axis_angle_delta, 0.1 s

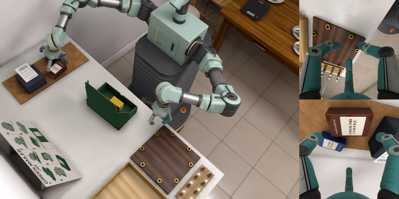R 576 -431 106, 5 -34 -94, 93 -34 17, 127, tips 0 -72 147, 62 36 147, -62 36 147. L 454 270 189, 8 4 -100, -62 -78 -8, 47, tips 0 31 146, 27 -16 147, -27 -16 147. Base. Camera 1044 561 1489, -43 -26 -86, -68 73 11

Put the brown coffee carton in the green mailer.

right position: 0.0 0.0 -2.4; index: 0.0 0.0 0.0; middle: 0.0 0.0 0.0
left position: 0.0 0.0 0.0; gripper: 4.7; thumb: 0.0 0.0 0.0; index: 0.0 0.0 -0.1; middle: 0.0 0.0 0.0
base: 0.0 0.0 0.0
